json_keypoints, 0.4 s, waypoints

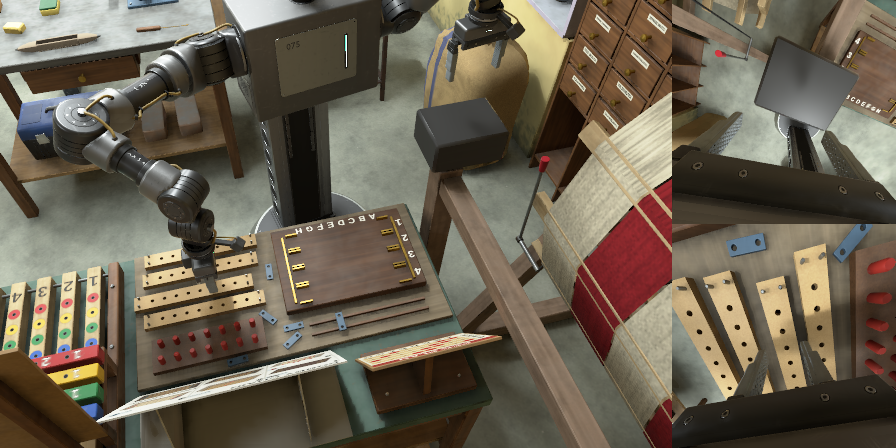R 461 -428 61, -1 0 -100, 98 -18 -1, 46. L 409 263 395, 0 0 -100, -2 -100 0, 110. Base. Camera 1230 -436 1129, -58 25 -78, 42 91 -2
{"right": {"points": [461.4, -428.5, 180.6, 428.5, -422.5, 60.7, 493.0, -434.4, 60.4]}, "left": {"points": [409.0, 263.3, 515.3, 408.1, 198.3, 395.3, 410.2, 328.3, 395.3]}, "base": [0.0, 0.0, 0.000]}

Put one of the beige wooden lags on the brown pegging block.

{"right": {"points": [454.4, -493.3, 155.4, 422.0, -487.2, 35.5, 486.5, -499.1, 35.4]}, "left": {"points": [409.0, 263.8, 514.8, 407.9, 198.7, 394.9, 410.1, 328.7, 394.8]}}
